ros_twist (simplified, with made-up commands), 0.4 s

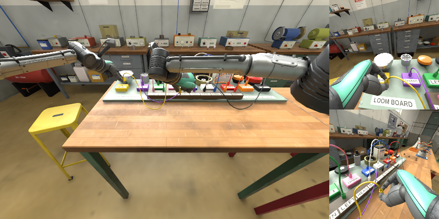R 629 -70 979, 47 3 -88, 35 -93 16, 1, tips 14 34 124, 16 56 126, 7 45 63, -10 43 56, -22 42 51. L 746 233 976, 27 -39 -88, -91 -41 -10, 0, tips 12 -36 125, 16 -57 126, 7 -45 64, -10 -43 57, -22 -42 52. Base. Head 0 27. Camera 188 0 1223, 77 0 -64, 0 -100 0

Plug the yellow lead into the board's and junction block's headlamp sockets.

right_twist: {linear: {x: 0.167, y: 0.047, z: -0.034}, angular: {x: 0.41, y: -0.38, z: -0.33}}
right_gripper: {position: 0.000}
right_thumb: {thumb_x: 0.000, thumb_y: 0.000, thumb_z: 0.000}
right_index: {index_x: 0.000, index_y: 0.000, index_z: 0.000}
right_middle: {middle_x: 0.000, middle_y: 0.000, middle_z: 0.000}
right_ring: {ring_x: 0.000, ring_y: 0.000, ring_z: 0.000}
right_little: {little_x: 0.000, little_y: 0.000, little_z: 0.000}
left_twist: {linear: {x: 0.109, y: 0.067, z: -0.031}, angular: {x: -0.52, y: -0.12, z: 0.10}}
left_gripper: {position: 0.000}
left_thumb: {thumb_x: 0.000, thumb_y: 0.000, thumb_z: 0.000}
left_index: {index_x: 0.000, index_y: 0.000, index_z: 0.000}
left_middle: {middle_x: 0.000, middle_y: 0.000, middle_z: 0.000}
left_ring: {ring_x: 0.000, ring_y: 0.000, ring_z: 0.000}
left_little: {little_x: 0.000, little_y: 0.000, little_z: 0.000}
cmd_vel: {linear: {x: 0.000, y: 0.000}, angular: {z: 0.000}}
head: {pan: 0.00, tilt: 0.00}
